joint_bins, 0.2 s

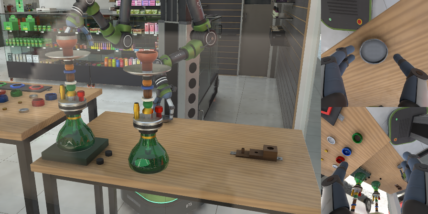R joints -12 4 135 -4 -98 -161, 466 -123 1063, 2 17 -98, -100 9 0, 126, tips 0 -72 145, 12 71 146, -12 71 147. L joints -5 -33 109 -40 -81 -78, 231 280 739, -1 0 -100, 2 100 0, 90, tips 0 54 145, 12 -53 147, -12 -54 147. Torso joints 677. Base. Camera 1227 1457 1277, -61 -73 -31, -77 64 0

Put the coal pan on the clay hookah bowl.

128 128 128 128 128 128 255 128 128 128 128 128 128 128 128 128 127 130 121 128 131 132 165 128 126 128 128 130 128 128 130 128 128 128 128 128
